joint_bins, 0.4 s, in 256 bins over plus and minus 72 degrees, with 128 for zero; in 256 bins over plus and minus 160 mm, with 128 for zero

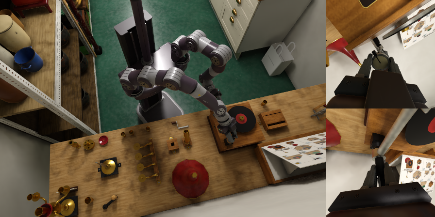R joints -28 52 0 72 -45 22 60, 665 71 234, 67 6 -74, -9 100 -1, 23. L joints 8 41 32 125 -26 -99 129, 483 154 189, 94 -30 -14, 31 67 68, 47. Torso joints 712. Base. Camera 677 -363 1289, -34 21 -92, 61 79 -5

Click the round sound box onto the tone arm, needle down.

129 129 128 127 129 128 126 0 128 128 129 129 128 127 127 100 128 128 128 128
